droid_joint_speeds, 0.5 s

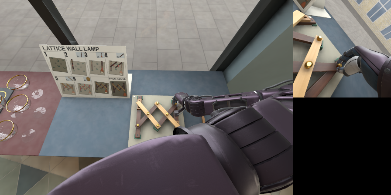R joints -6 78 -51 132 -7 -56 94, 293 -280 55, 0 0 -100, 99 -15 0, 7, tips 12 29 104, 21 48 105, 5 49 104, -8 36 48, -18 35 43. Torso joints 756. Base. Head -22 63. Camera 108 -27 657, 42 -17 -89, -38 -92 0

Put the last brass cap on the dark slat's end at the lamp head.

[-0.01, -0.02, -0.01, -0.03, -0.02, 0.01, 0.00, 1.00, 0.000, 0.000, 0.000, 0.000, 0.000, 0.000, 0.000, 0.000, 0.000, 0.000, 0.000, 0.000, 0.000, 0.000, 0.000, 0.000, 0.000, 0.000, 0.000, 0.00, 0.00]
